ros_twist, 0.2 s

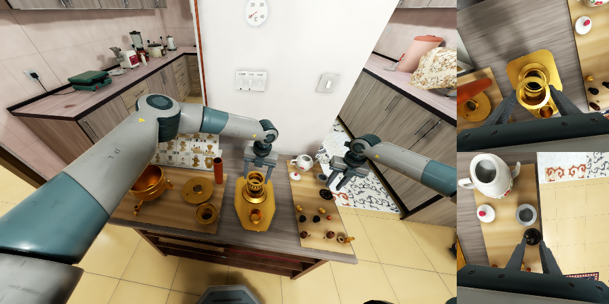R 549 -527 883, 0 0 -100, -42 -91 0, 34. L 572 -151 936, -1 1 -100, -34 -94 -1, 84. Camera 140 -8 1511, 73 -3 -68, -4 -100 0

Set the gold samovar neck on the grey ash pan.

right_twist: {linear: {x: 0.001, y: -0.001, z: 0.002}, angular: {x: 0.02, y: 0.01, z: 0.00}}
right_gripper: {position: 0.034}
left_twist: {linear: {x: 0.001, y: -0.013, z: -0.034}, angular: {x: 0.00, y: 0.00, z: 0.00}}
left_gripper: {position: 0.074}
